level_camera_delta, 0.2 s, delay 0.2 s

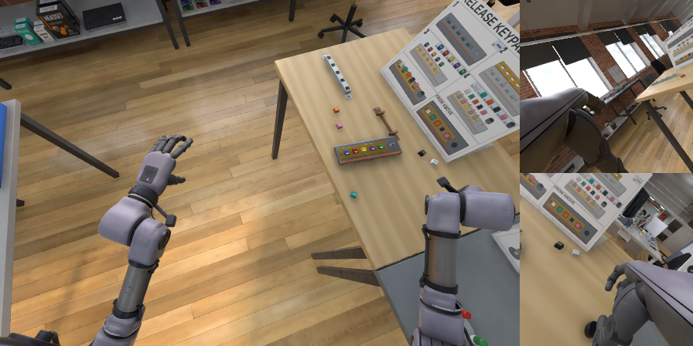R 534 637 152, 0 100 0, 90 0 44, 26, tips 15 18 108, 23 75 110, 5 43 74, -11 40 66, -27 38 59. L -212 575 260, 22 77 59, -20 63 -75, 96, tips 15 12 123, 26 -105 124, 5 -106 125, -16 -106 122, -40 -102 103. Base. Camera 683, 0 93 36, 100 0 0

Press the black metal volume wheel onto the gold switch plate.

R486521480501467500499t500500500i500499500m500500500r500500500l500500500 L500500500500500500500t500500500i500500500m500500500 B500500500
